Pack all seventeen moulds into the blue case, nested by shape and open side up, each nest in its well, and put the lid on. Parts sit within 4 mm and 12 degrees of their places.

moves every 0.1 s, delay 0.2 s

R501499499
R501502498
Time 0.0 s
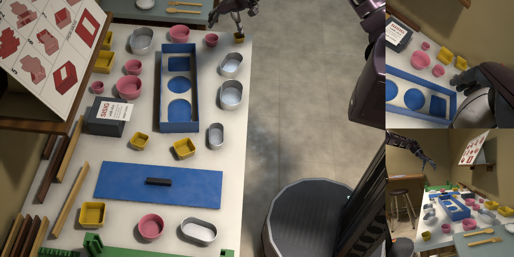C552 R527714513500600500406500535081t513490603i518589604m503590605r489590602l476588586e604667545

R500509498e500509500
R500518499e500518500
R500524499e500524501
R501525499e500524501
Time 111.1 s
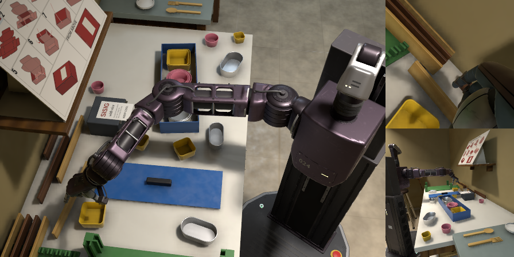C552 R423773395500600500400500503061t512489603i513589604m505536563r491533557l482533552e485725451

R508518498
R510523498
R508523499500499500500
R505520500
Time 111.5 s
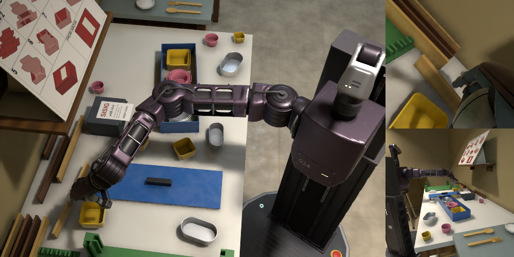C552 R425780394500600500400500503061t512489603i513589604m505536563r491533556l482533550e485728451

R503516500
R502512500
R502508500
R501505500
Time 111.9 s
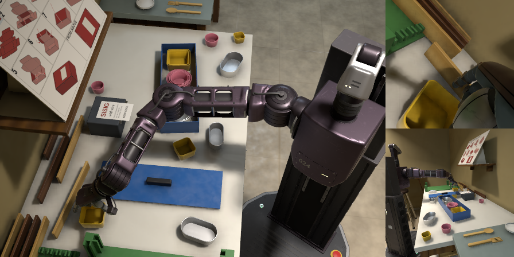C552 R426787394500600500400500502061t512489603i513589604m505536563r491533556l482533550e485730451

hold
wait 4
Rt500502501i500498501
Rt500516501i500484501
Ri500484501
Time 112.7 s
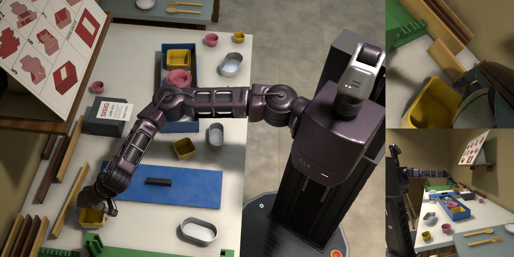C552 R426789394500600500400500502061t512489603i513589604m505536563r491533556l482533550e485731451

R501500500t501510500i500488500
Rt501500502i500498501
Rt500507502i500491502m500500498r500500498l501500498
R501499499t500515502i501483502m500500497
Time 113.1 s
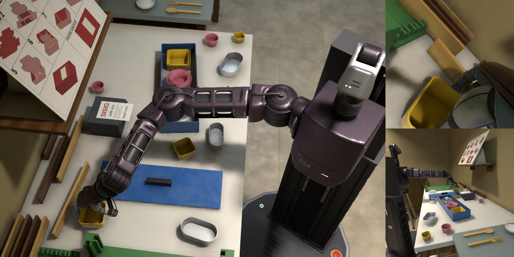C552 R426789394500600500400500502048t512497605i513579605m505536563r491533556l482533550e485731451

R502495500t500518502i501481500r500500497l501500498
R502489500t500520502i501480499m500500497l501500498
R501479500r500500498l501500498
R501470500i501482500m500500497r500500498l500500498
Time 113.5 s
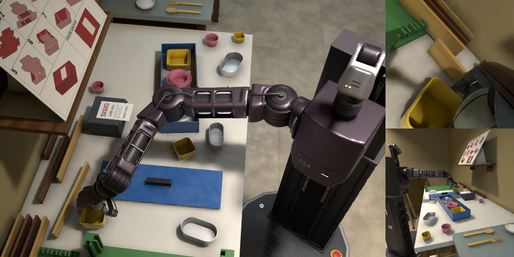C552 R426788394500600500400500502047t512496605i513577606m505536560r491533553l482533548e485730451

R501465500r500500498l500500498
R501463500m500500497r500500498l500500498e499485502
R501468500
R502475500t501519502i501480500m500500498r500501498l500501498
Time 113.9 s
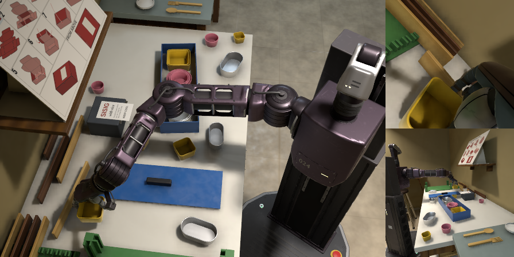C552 R426776394500600500400500502047t512497605i513577606m505536557r492533551l482533546e485725452

R501483500
R501490500m500501498
R501495500
Rr500501499l500501499
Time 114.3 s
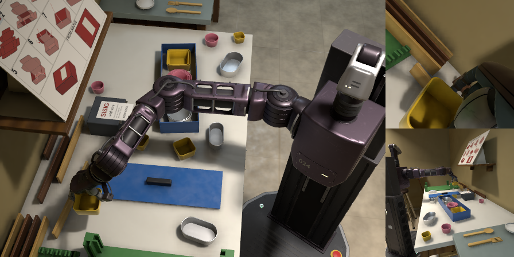C552 R426766394500600500400500502047t512497605i513577606m505536554r492534549l482534544e485723453

hold
hold
B499500497
Rr500501499 B496500489
B493500478
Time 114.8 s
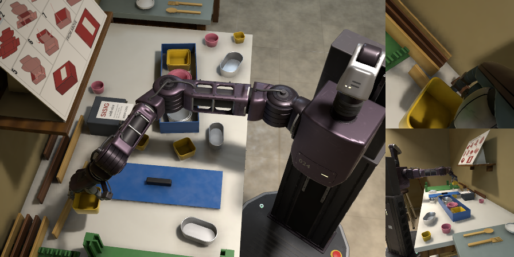C552 R426766394500600500400500502048t512497605i513577606m505537553r492535548l482535543e485723453

B489500466
R502498501 B486501456
B483501446
B480501438
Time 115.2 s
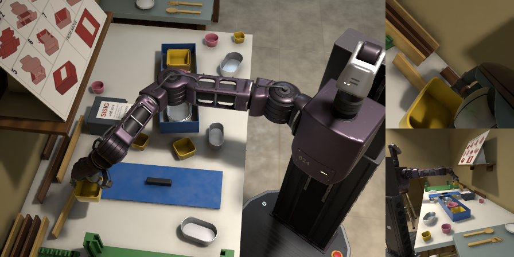C552 R426766411500600500400500510048t512497605i513577606m505537553r492536547l482535543e491723468

B478502431
B477502426
B476502423
B476502423
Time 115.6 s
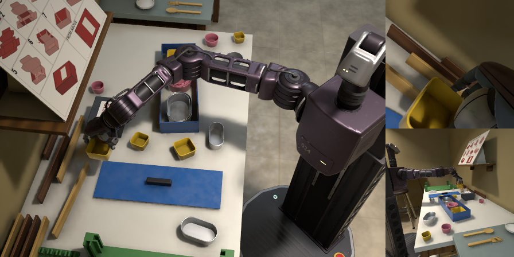C552 R432766452500600500404500529048t512497605i513577606m505537553r492536547l482535543e507723496

B476502424
B477502426
B478502429
Rt502519502 B479501435
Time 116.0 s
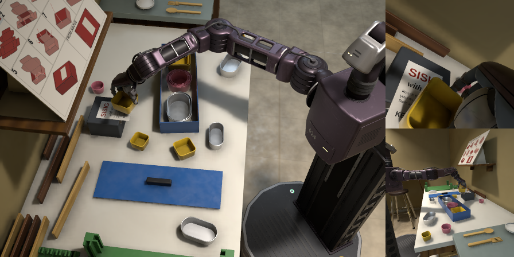C552 R449766498500600500414500550048t512497605i513577606m505537553r492536547l482535543e532723524

B482501444
B485501453
B489501463
B492500474
